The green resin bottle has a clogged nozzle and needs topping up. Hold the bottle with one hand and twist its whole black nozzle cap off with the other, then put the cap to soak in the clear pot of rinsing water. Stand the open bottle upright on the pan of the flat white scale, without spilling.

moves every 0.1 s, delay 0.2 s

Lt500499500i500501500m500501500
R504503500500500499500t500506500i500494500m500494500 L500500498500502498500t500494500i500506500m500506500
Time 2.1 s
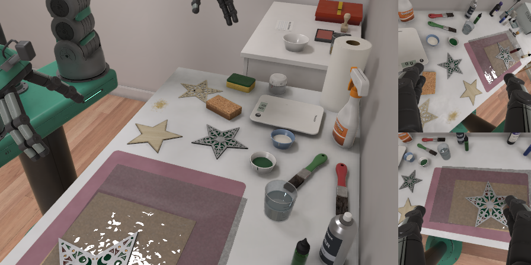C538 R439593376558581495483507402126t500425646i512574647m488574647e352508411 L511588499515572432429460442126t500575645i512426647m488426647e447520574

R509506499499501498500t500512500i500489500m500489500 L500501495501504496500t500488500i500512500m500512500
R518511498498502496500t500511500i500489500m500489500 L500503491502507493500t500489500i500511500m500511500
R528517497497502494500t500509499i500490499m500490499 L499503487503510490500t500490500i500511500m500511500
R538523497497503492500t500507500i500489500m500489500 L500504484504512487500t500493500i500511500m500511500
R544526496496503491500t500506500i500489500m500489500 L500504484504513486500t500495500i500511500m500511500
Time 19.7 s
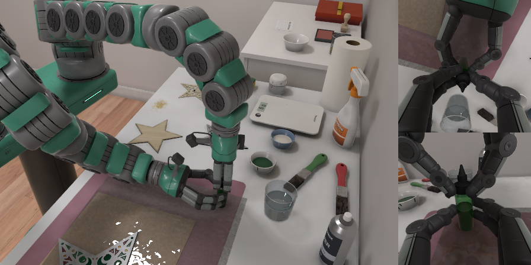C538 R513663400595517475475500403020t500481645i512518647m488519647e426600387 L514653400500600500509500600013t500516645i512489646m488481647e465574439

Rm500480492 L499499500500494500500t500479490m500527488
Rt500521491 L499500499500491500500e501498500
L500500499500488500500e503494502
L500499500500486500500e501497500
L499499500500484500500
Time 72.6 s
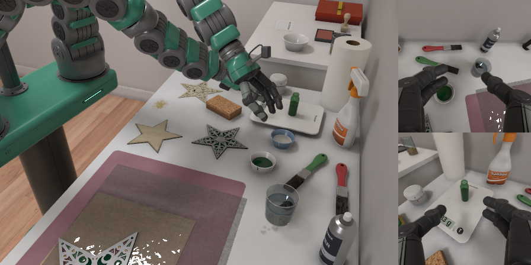C538 R549642487586548518520500402060t500461645i512538647m488538647e450562455 L542621427553567449446481418054t500536646i512465647m488464647e471533497

hold
hold
hold
hold
hold
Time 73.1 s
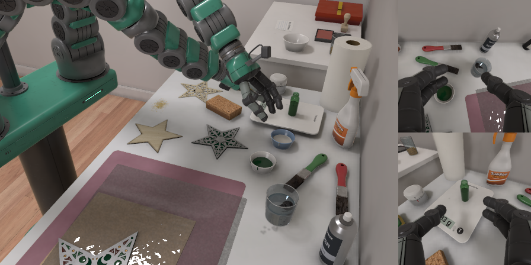C538 R549642487586548518520500402060t500461645i512538647m488538647e450562455 L542621427553567449446481418054t500536646i512465647m488464647e471533497

hold
hold
hold
hold
hold
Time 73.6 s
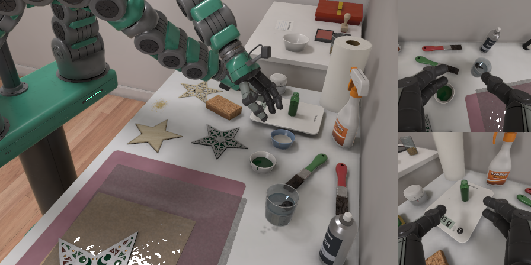C538 R549642487586548518520500402060t500461645i512538647m488538647e450562455 L542621427553567449446481418054t500536646i512465647m488464647e471533497

hold
hold
hold
hold
hold
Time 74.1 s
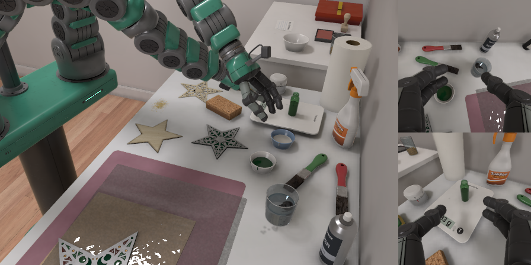C538 R549642487586548518520500402060t500461645i512538647m488538647e450562455 L542621427553567449446481418054t500536646i512465647m488464647e471533497

hold
hold
hold
hold
hold
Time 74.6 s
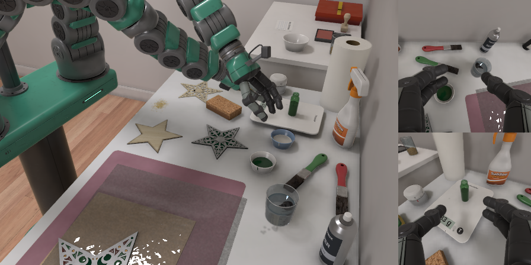C538 R549642487586548518520500402060t500461645i512538647m488538647e450562455 L542621427553567449446481418054t500536646i512465647m488464647e471533497

hold
hold
hold
hold
hold
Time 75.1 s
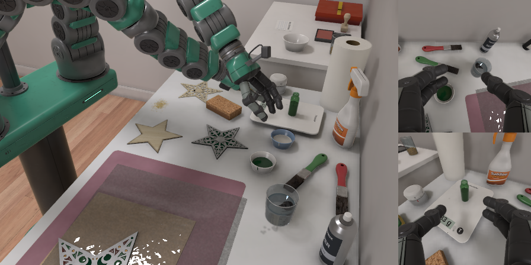C538 R549642487586548518520500402060t500461645i512538647m488538647e450562455 L542621427553567449446481418054t500536646i512465647m488464647e471533497

hold
hold
hold
hold
hold
